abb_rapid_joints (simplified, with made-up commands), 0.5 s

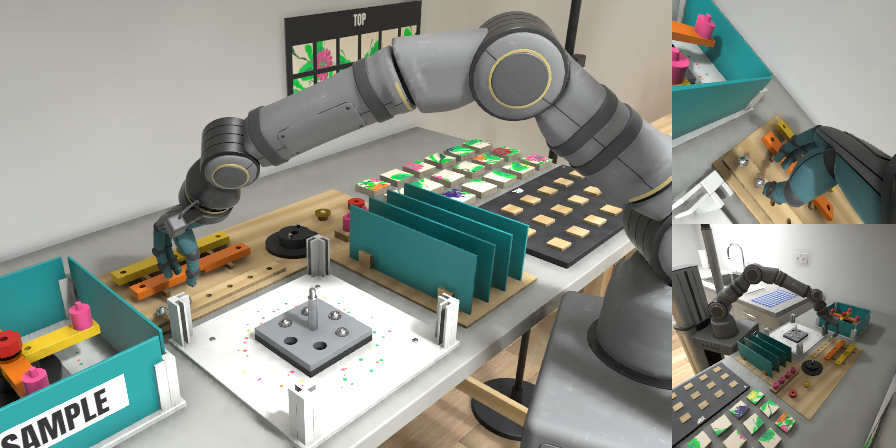R joints -23 42 -7 74 -27 36 53, 634 143 55, 0 0 -100, 96 -27 0, 26, tips 13 20 105, 20 58 106, 6 59 105. Torso joints 525. Base. Camera 133 714 478, 39 -81 -43, -90 -43 0
MoveAbsJ [-23.3,42.4,-7.1,73.9,-27.3,35.7,53.2], v10, fine, tool0;
g_MoveTo 25.8;
Set_thumb [12.5,20.1,104.7];
Set_index [20.4,58.3,105.6];
Set_middle [5.6,58.9,105.4];
Set_torso [524.8];
Set_base [0.0,0.0,0.0];

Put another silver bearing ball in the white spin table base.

MoveAbsJ [-24.6,44.8,-8.7,75.8,-28.5,31.7,56.3], v20, fine, tool0;
g_MoveTo 26.1;
Set_thumb [12.7,19.9,104.7];
Set_index [20.3,57.7,105.6];
Set_middle [5.6,58.9,105.3];
Set_base [0.0,-0.1,0.0];
